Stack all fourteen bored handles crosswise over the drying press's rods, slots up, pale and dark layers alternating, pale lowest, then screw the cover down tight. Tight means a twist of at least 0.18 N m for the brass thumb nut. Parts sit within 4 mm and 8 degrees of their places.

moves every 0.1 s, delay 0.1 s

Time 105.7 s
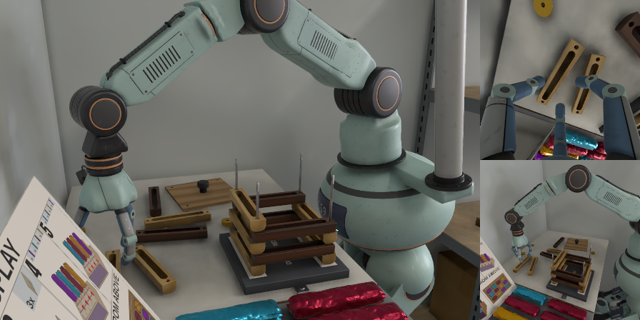C519 R444596413500600500596500528056t500464647i531518647m469518647e506493459

R500519500
R499518500
R500516500
R500511500
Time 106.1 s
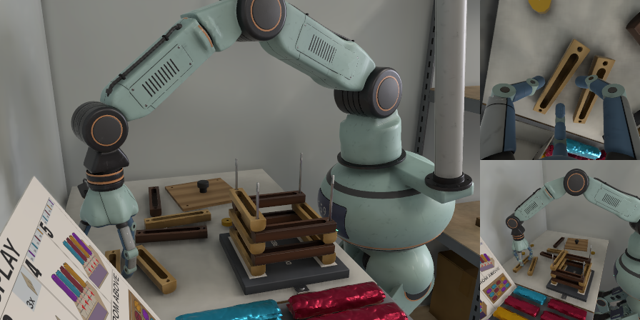C519 R444602413500600500596500528056t500464647i531518647m469518647e504497458

hold
hold
R500500500
hold
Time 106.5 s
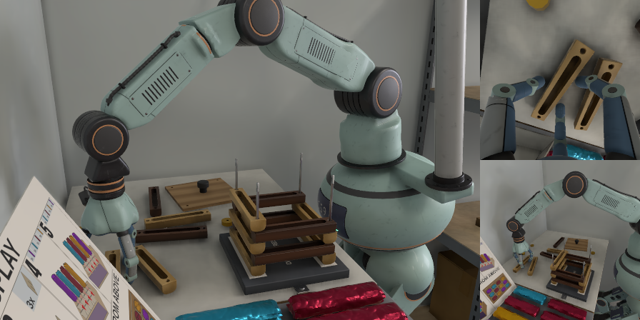C519 R444606413500600500596500528056t500464647i531518647m469518647e504499457

Rt500510500i492495500m508495500
Rt500513500i490494500m509494500
hold
Rt500506500
Rt500508499i495496499m506496500
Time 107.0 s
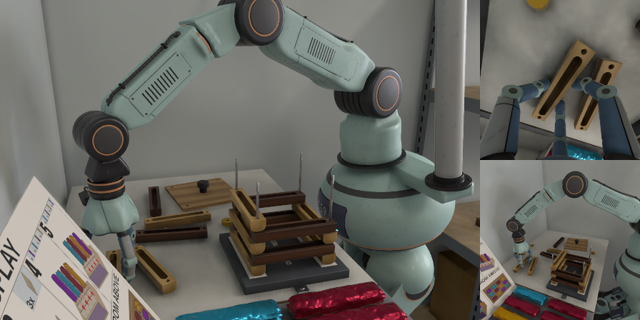C519 R444606413500600500596500528039t500473647i524514647m476515647e504499457

Rt500511497i494494498m507494499
Rt500513496i493492497m509492498
Rt500515494i493490496m508490496
Rt500516492i494489495m506488495
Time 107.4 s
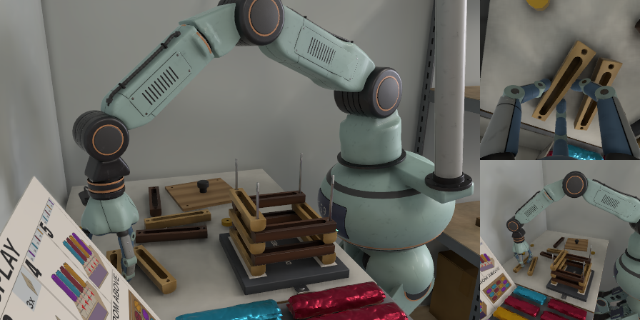C519 R444606413500600500596500528034t500475648i521514647m479514648e504499457

Rt500518491i495488495m503487495
hold
hold
Rt500503499i502498501m498499500
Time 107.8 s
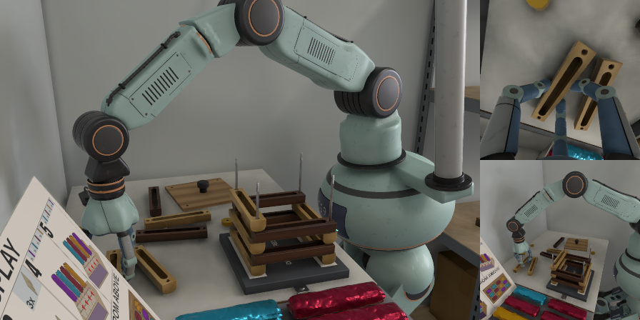C519 R444606413500600500596500528033t500475647i520514646m480513646e504499457

R500498500t500505499i503497501m497498500
R500487500t500507499i504496502m496497501
R500473500t500510497i504494501m496495500
R501459500t500513496i503492500m497493500
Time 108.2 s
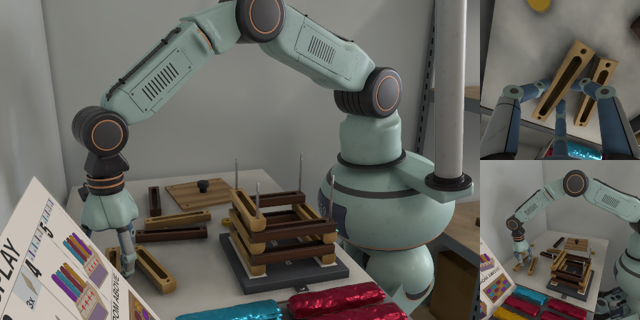C519 R444602413500600500596500528036t500474648i522514648m478514647e504498457

R503451501t500515494i501491498m498491499
R510449502
R519452504
R528458507t500503498i498498498m502498499
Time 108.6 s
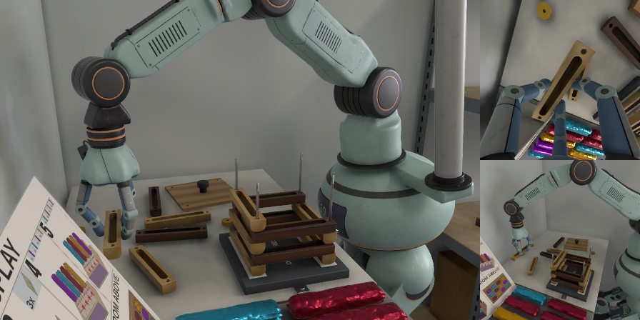C519 R447582414500600500596500528036t500475648i523514648m477514647e510486461

R536464510t500505498i496497498m503496499
R542471512t500507496i495495497m504494498
R547477512t500510495i495494497m505493497
R549481513t500513494i495492497m506491497
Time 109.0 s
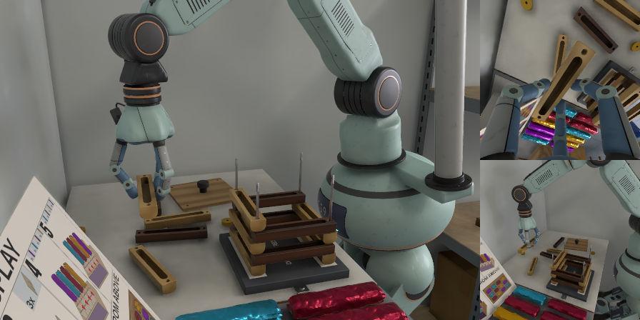C519 R460568418499600500596501528036t500474647i522514647m478514647e522470468

R550483513t500515495i495491498m506490497
R549485513
R549485512
R549484513
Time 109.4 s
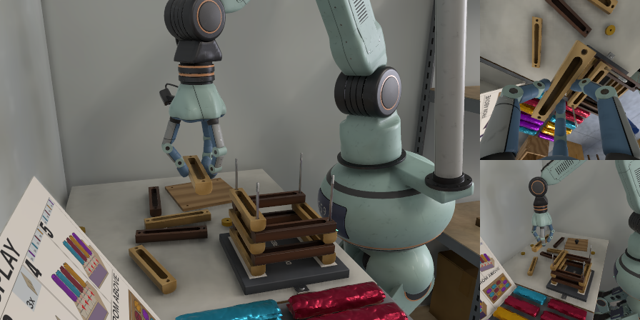C519 R482561424499600500596501528034t500475647i521514647m479514647e537457477

R549484513
R550484513
R549485513
R549485512
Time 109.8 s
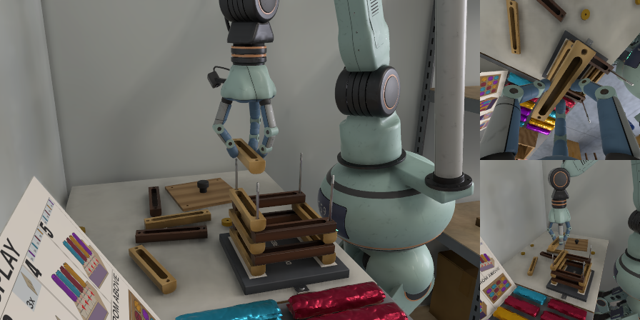C519 R506553430499600500596501528034t500475647i521514647m479514647e552450489

R550485512
R550485513
R549489513
R546503512
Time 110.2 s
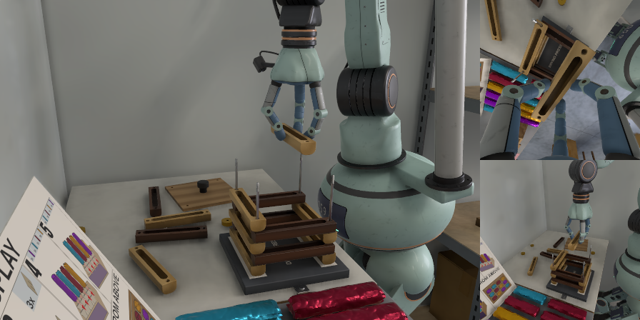C519 R527547436499600500596501528034t500475647i521514647m479514647e564446504

R539516510501499499500
R523522506
R510521502500500499500
R503512500
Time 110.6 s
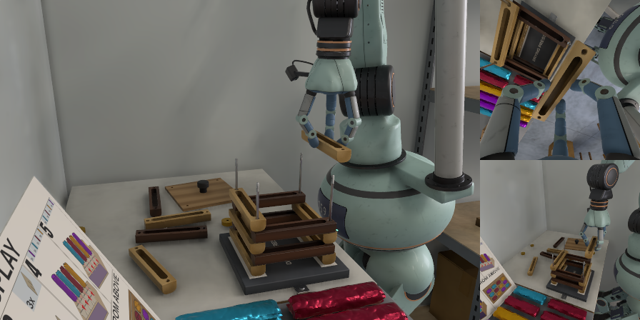C519 R541552440499600500596501529034t500475647i521514647m479514647e566447511

hold
R500500500
hold
R499500499
R495502499
